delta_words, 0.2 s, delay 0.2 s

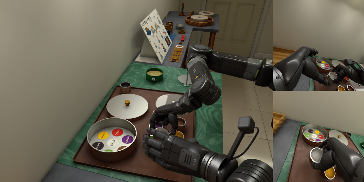R 82 558 586, -19 95 -25, -79 0 61, 35, tips 16 12 124, 15 80 125, 6 44 64, -10 41 57, -21 40 52. L 84 416 422, -9 50 86, 97 24 -4, 96, tips 15 12 123, 21 -106 124, 4 -106 125, -13 -107 122, -28 -104 102. Camera 676, -1 54 84, 100 1 0

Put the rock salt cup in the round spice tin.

R left 97 down 2 away 35 cw 14 close 16t502533493i504468492m500501499r499501500l500500500 L right 0 tipaway 0
